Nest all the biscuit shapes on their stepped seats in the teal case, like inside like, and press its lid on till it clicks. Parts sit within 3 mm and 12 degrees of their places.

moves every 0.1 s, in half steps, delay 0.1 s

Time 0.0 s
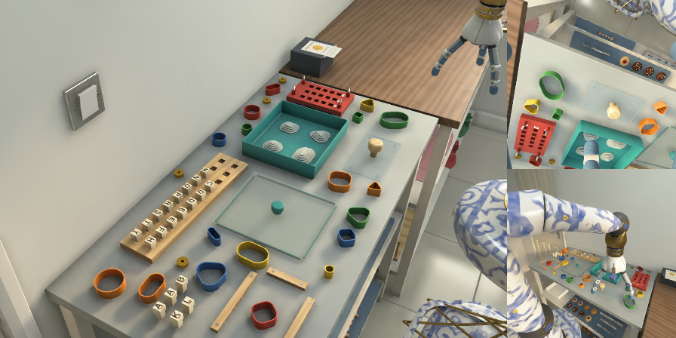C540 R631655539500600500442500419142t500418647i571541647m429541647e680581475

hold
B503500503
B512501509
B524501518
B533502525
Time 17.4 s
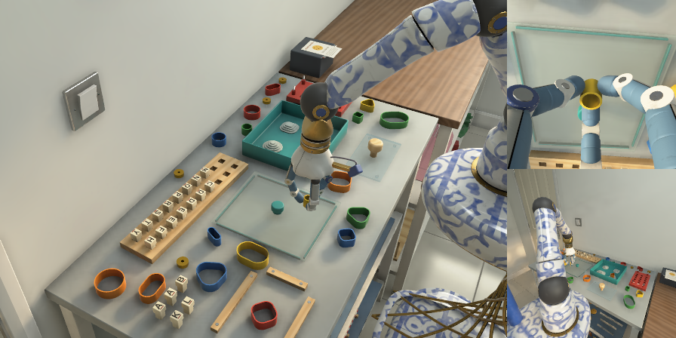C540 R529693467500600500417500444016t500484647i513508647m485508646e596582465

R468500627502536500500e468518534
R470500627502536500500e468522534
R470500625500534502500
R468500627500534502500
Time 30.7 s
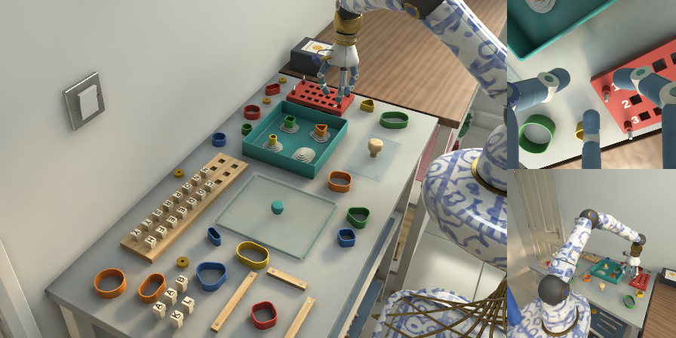C540 R562692576496599488506512599045t500469647i526515647m473515647e585595513

R601518549492554499500e517514550
R584534543494542499500
R556540527496528499500
R526538513498514498500
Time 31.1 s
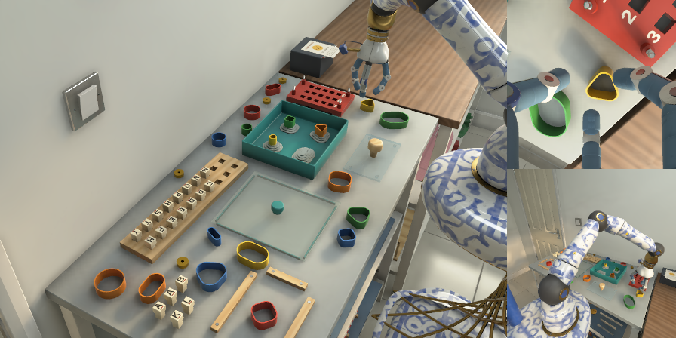C540 R583696586491598484544518588045t500469647i526515647m473515647e590598524

R508526503
R500512500500500500500
hold
hold
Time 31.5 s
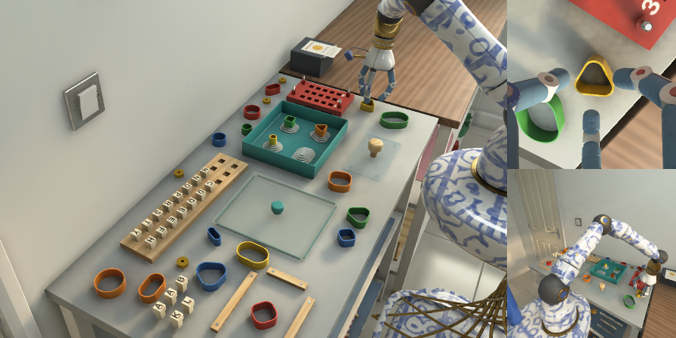C540 R586702588491598483550519584045t500469647i526515647m473515647e590601528

R497502496t500501500i499499500m502499500
R497508494m501499500
R497514496
R497520496t500501500
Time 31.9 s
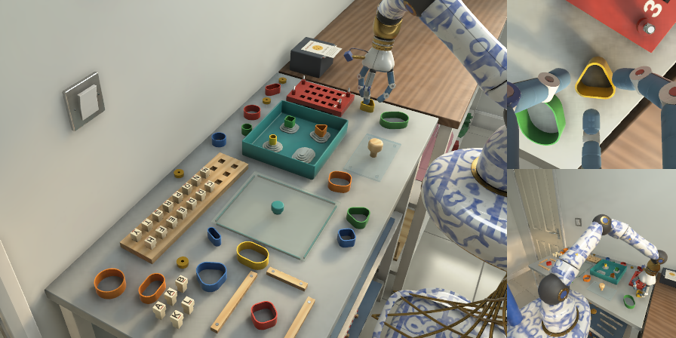C540 R586702587491598483550519584043t500470647i526515647m474515647e589601528

R500522498
R500520500
R500514500
R500508500
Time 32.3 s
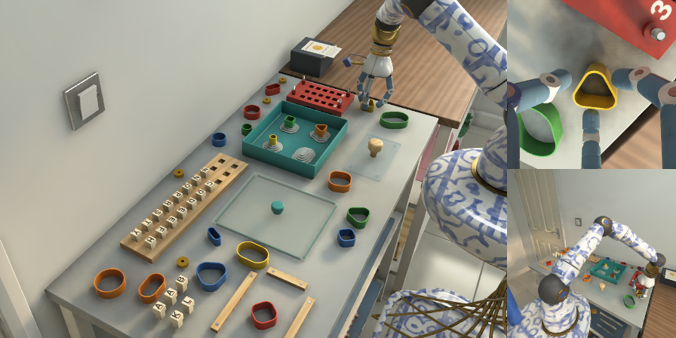C540 R586707587491598483550519584043t500471647i526514647m474514647e589603529

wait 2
R500500500
hold
Rt500503500i497499500m503498500
Rt500505500i496498500m505497500
Rt500505500i496498500m505497500
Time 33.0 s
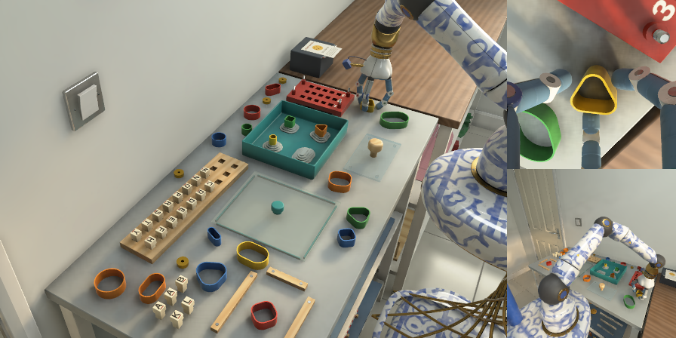C540 R586708587491598483550519584041t500472647i525514647m475514647e589604529

Rt500505500i496497500m506497500
Rt500505500i496497500m506497500
Rt500501499i498499499m503499499
Rt500503498i495498498m505497497
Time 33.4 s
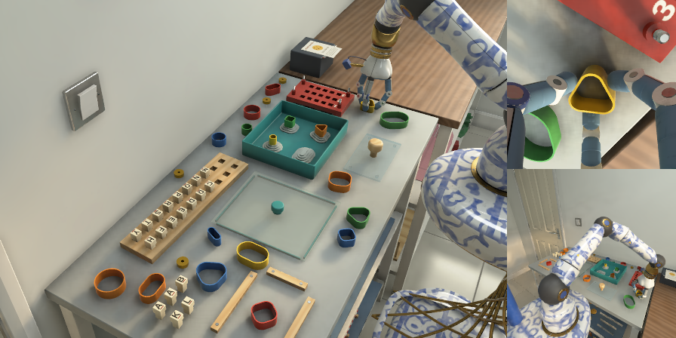C540 R586708587491598483550519584032t500477647i522512647m480511648e589604529

hold
R500496500
R500476498500494500500
R495452495500484500500
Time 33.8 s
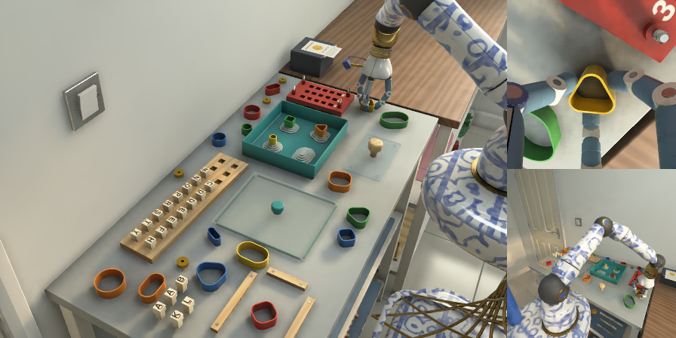C540 R586708587491598483550519584031t500477646i522512647m480511647e589603529

R477436479500464500500
R459434461500446498500e496468454
R447452449500436498500e489476451
R442474445500432500500e488484457
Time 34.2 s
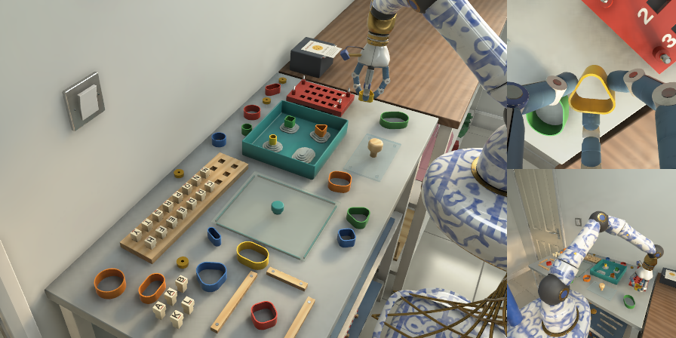C540 R581696583495598482527519594031t500477646i521512647m480511647e589597522

R442490445498430500500
R442498445498430498500
R443500447500432498500
R442500445500432500500
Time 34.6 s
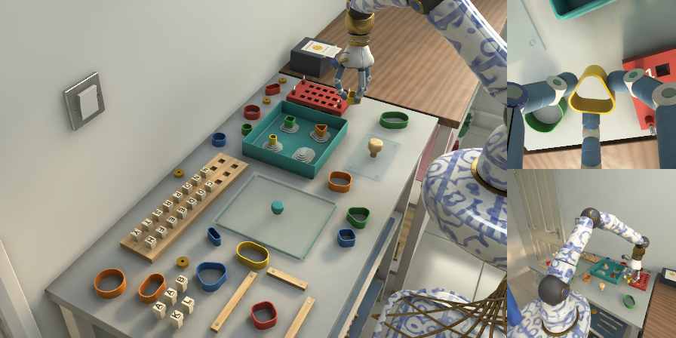C540 R569692571505598482476519595031t500477646i521512647m480511647e587594513

R440500441498432500500
R438500440498432500500
R438504440500438500500
R442508441500448500500e483506462
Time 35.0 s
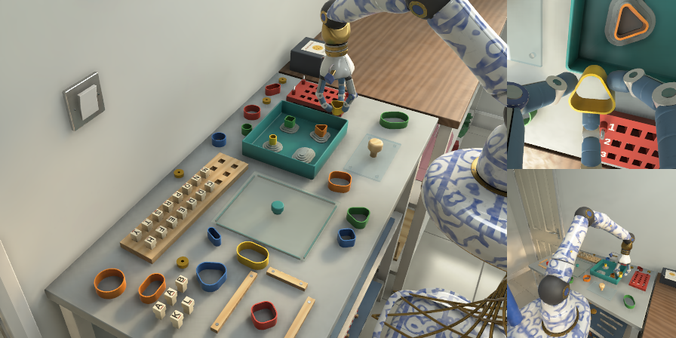C540 R556692558514598486432519570031t500477646i521512647m480511647e585593506

R458512457500466500500
R477514477500482500500
R491510491498492500500
hold
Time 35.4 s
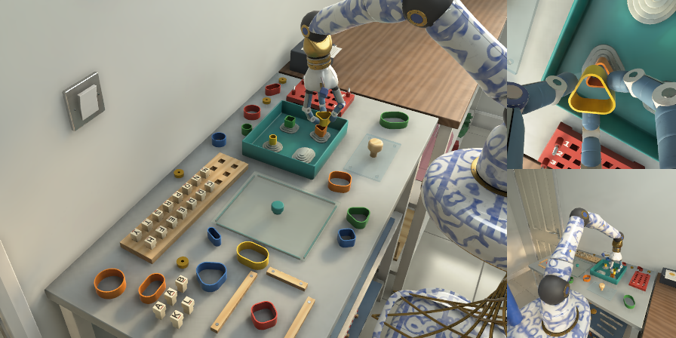C540 R547695549517598491415519548031t500477646i521512647m480511647e582594500

hold
hold
R500506500501502504500
R500514500501502506500
